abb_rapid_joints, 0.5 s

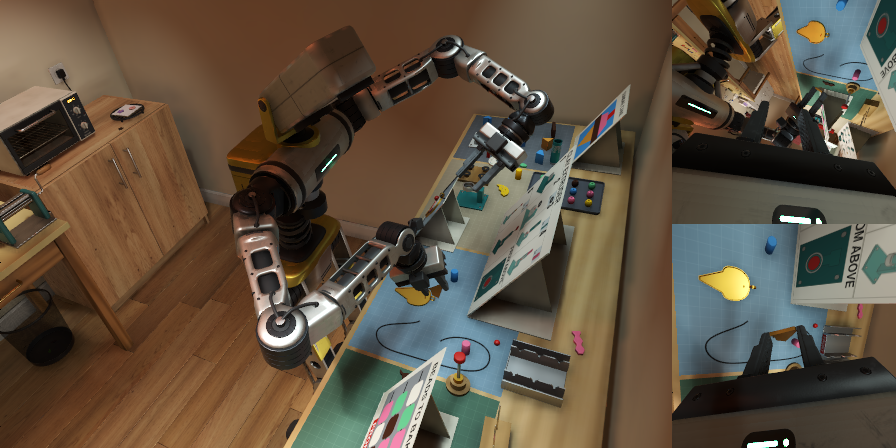R joints 77 51 -82 127 -109 70 -35, 397 -96 151, 28 34 -90, 87 31 38, 35. L joints 117 36 -121 80 -15 88 -77, 412 107 308, -51 -60 -62, 85 -42 -30, 42. Torso joints 465. Base. Camera 629 -822 982, -41 65 -64, 89 45 -12
T_ROB_R: MoveAbsJ [77.0,50.7,-82.1,127.2,-109.1,69.9,-34.6], vmax, fine, tool0;
T_ROB_R: g_MoveTo 35.3;
T_ROB_L: MoveAbsJ [117.1,36.4,-120.5,80.2,-14.5,88.1,-77.0], vmax, fine, tool0;
T_ROB_L: g_MoveTo 41.7;
Set_torso [465.0];
Set_base [0.0,0.0,0.0];

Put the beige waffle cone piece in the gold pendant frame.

T_ROB_R: MoveAbsJ [70.3,48.4,-76.5,126.3,-109.0,48.0,-29.5], vmax, fine, tool0;
T_ROB_R: g_MoveTo 30.5;
T_ROB_L: MoveAbsJ [112.2,50.2,-123.1,91.7,-7.6,71.7,-61.5], vmax, fine, tool0;
